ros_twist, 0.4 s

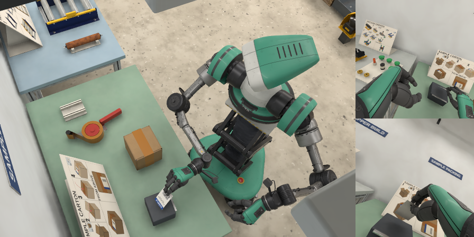R 651 -9 158, 83 -9 -55, 52 -22 83, 0, tips 15 45 123, 23 57 125, 6 57 124, -10 42 57, -22 41 52. L 570 235 292, 20 -74 -64, -97 -25 -1, 9, tips 15 -29 125, 15 -64 125, 6 -43 74, -10 -40 66, -21 -39 60. Base. Camera 1021 292 1577, -41 -32 -86, -67 74 5

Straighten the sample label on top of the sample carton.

right_twist: {linear: {x: 0.007, y: -0.084, z: 0.044}, angular: {x: 0.40, y: 0.01, z: 0.66}}
right_gripper: {position: 0.000}
right_thumb: {thumb_x: 0.000, thumb_y: 0.000, thumb_z: 0.000}
right_index: {index_x: 0.000, index_y: 0.000, index_z: 0.000}
right_middle: {middle_x: 0.000, middle_y: -0.003, middle_z: 0.001}
right_ring: {ring_x: -0.001, ring_y: 0.003, ring_z: -0.003}
right_little: {little_x: -0.001, little_y: 0.002, little_z: -0.002}
left_twist: {linear: {x: 0.000, y: 0.000, z: 0.000}, angular: {x: 0.00, y: 0.00, z: 0.00}}
left_gripper: {position: 0.009}
left_thumb: {thumb_x: 0.000, thumb_y: 0.000, thumb_z: 0.000}
left_index: {index_x: 0.000, index_y: 0.000, index_z: 0.000}
left_middle: {middle_x: 0.000, middle_y: 0.000, middle_z: 0.000}
left_ring: {ring_x: 0.000, ring_y: 0.000, ring_z: 0.000}
left_little: {little_x: 0.000, little_y: 0.000, little_z: 0.000}
cmd_vel: {linear: {x: 0.000, y: 0.000}, angular: {z: 0.000}}
